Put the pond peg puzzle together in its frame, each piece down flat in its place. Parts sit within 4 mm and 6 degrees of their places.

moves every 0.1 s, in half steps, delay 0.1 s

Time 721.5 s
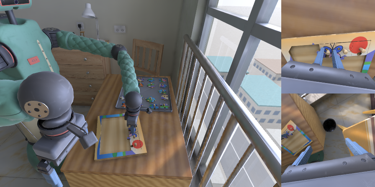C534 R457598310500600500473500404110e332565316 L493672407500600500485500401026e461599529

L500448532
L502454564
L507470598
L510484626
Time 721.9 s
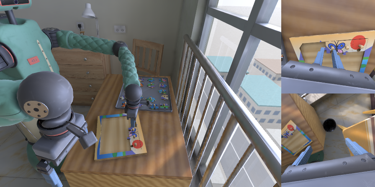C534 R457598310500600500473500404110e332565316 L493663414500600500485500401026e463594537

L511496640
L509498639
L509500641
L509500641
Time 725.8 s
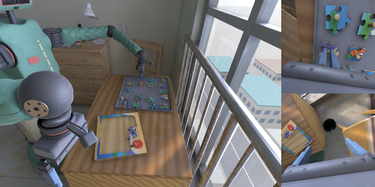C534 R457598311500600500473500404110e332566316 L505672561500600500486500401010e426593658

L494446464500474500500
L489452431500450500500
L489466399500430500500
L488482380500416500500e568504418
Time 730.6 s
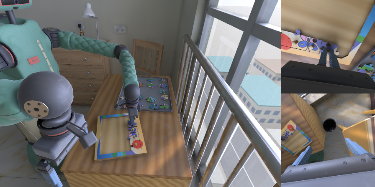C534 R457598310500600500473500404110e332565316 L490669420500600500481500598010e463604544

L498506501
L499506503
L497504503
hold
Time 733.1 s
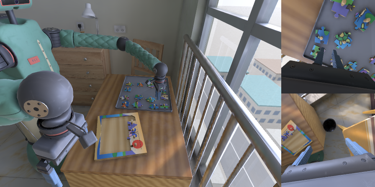C534 R457598311500600500473500404110e332566316 L535662476500600500481500598026e464599580

L564516584
L546514561
L525506535
L512500519
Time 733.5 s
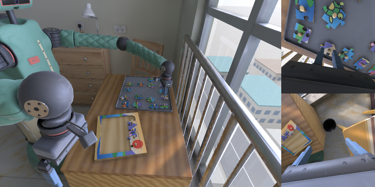C534 R457598310500600500473500404110e332566316 L548666492499600500481500598026e463600587

hold
L499498503
hold
hold
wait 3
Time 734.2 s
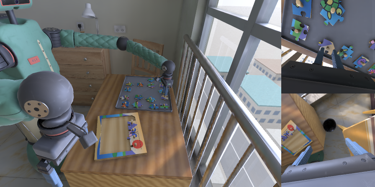C534 R457598310500600500473500404110e332566316 L549666493500600500481500598026e463600587

L498498501
hold
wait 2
L498502501
L498512501
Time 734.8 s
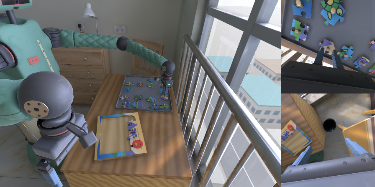C534 R457598310500600500473500404110e332566316 L549666493500600500481500598026e463600587

L498520501
L498522501
L498516501
L499510503
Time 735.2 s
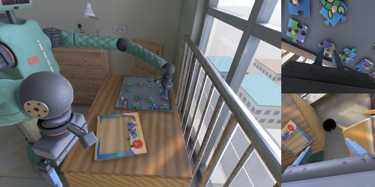C534 R457598310500600500473500404110e332566316 L549671492500600500481500598026e463602586

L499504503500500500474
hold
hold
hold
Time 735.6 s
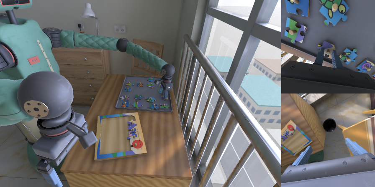C534 R457598310500600500473500404110e332566316 L549672493500600500481500598014e463603586

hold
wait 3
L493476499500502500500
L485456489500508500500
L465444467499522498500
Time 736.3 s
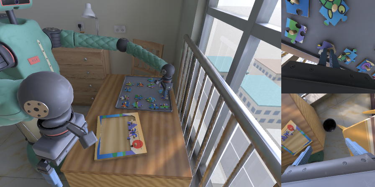C534 R457598310500600500473500404110e332566316 L548671492500600500482500598010e463603586

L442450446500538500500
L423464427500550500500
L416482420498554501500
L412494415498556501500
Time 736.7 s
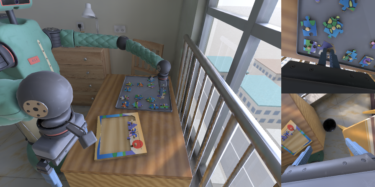C534 R457598310500600500473500404110e332566316 L537661481500600500507500600012e463598585

L412496417501558502500
L411496417501558502500
L412496417498556501500
L410498416498556501500
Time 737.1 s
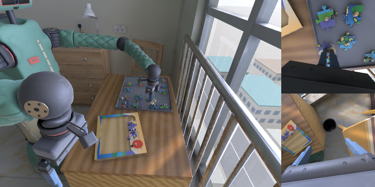C534 R457598310500600500473500404110e332566316 L519661463500600501548500588011e464599578

L412500417500556500500
L413504419500556500500
L420506424500552500500
L431508435498544501500
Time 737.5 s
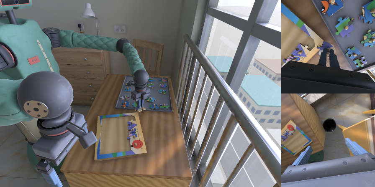C534 R457598310500600500473500404110e332566316 L500661445500600500579500561011e465599567

L446506451498534501500
L468504474500520500500
L484502487500510500500
hold
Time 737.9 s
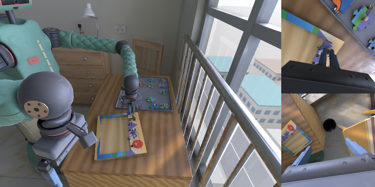C534 R457598310500600500473500404110e332565316 L489663433500600500592500538011e465600558

hold
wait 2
L499498503
L499506503503504503500
L500516504508508503500
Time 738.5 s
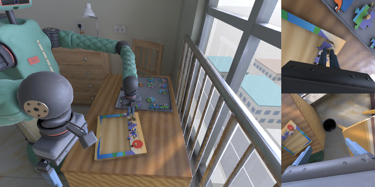C534 R457598310500600500473500404110e332565316 L488664433500600500593500537011e465601558

L499518503505506502500
L498514501
L499508503500502500500
L499502503
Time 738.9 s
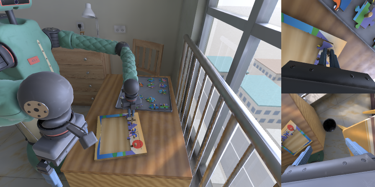C534 R457598310500600500473500404110e332566316 L488668433498600504594501534011e465602555

hold
hold
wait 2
L497498503
L496502501
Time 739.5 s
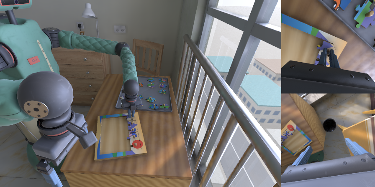C534 R457598310500600500473500404110e332565316 L488669433498600504594500533011e465602555

L496506501
L499506503
L499506503
L499504503
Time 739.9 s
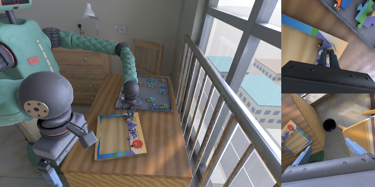C534 R457598310500600500473500404110e332565316 L488670433498600504594500533011e464603555

hold
hold
L499498503500500500515
hold
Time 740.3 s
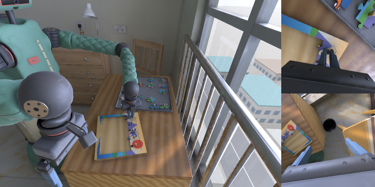C534 R457598310500600500473500404110e332565316 L488671433498600504594500533011e464604555

hold
hold
L498486501
L499466503
L494452517500496500500
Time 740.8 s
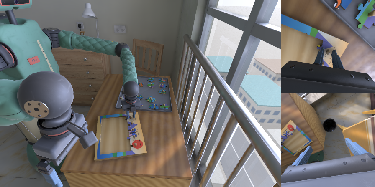C534 R457598310500600500473500404110e332565316 L488671433498600504594500533026e464603555

L489450541499490498500
L482464572499482498500
L477480602497474499500
L472494619497470499500
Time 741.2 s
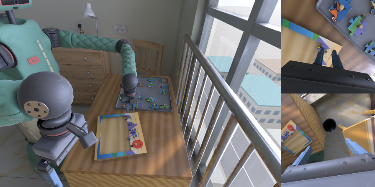C534 R457598310500600500473500404110e332565316 L486662441499600503592500540026e465599565

L469498627497468499500
L468504623498468501500
L469512620498470501500
L471516611500472500500
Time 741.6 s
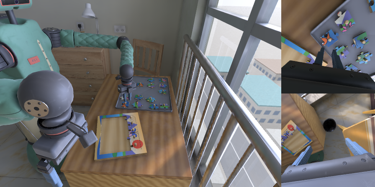C534 R457598311500600500473500404110e332566316 L480662467500600501580500560026e462600592

L475516599500476500500
L482514572500482500500e478506563
L489510543500490500500
L495502519500496500500
